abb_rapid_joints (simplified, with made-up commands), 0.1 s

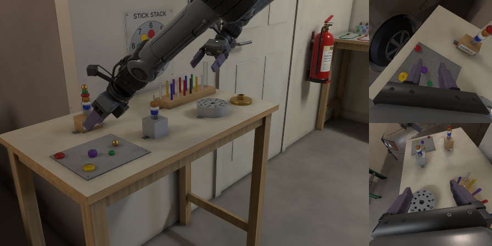R joints 48 47 -92 92 -16 12 -137, 441 -75 170, 17 81 -57, 98 -21 -1, 94. L joints 4 55 -39 86 -3 -27 -107, 508 450 107, 68 10 -72, 18 -98 3, 42. Torso joints 671. Base. Camera -189 1100 469, 48 -79 -37, -85 -52 -1
T_ROB_R: MoveAbsJ [47.6,47.2,-91.7,92.4,-16.4,12.0,-137.4], v10, fine, tool0;
T_ROB_R: g_MoveTo 94.0;
T_ROB_L: MoveAbsJ [3.6,55.1,-39.2,85.7,-2.5,-27.0,-106.9], v10, fine, tool0;
T_ROB_L: g_MoveTo 41.6;
Set_torso [670.8];
Set_base [0.0,0.0,0.0];

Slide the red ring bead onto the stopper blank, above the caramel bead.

T_ROB_L: MoveAbsJ [10.1,49.3,-38.9,75.2,-4.0,-28.7,-106.9], v500, fine, tool0;
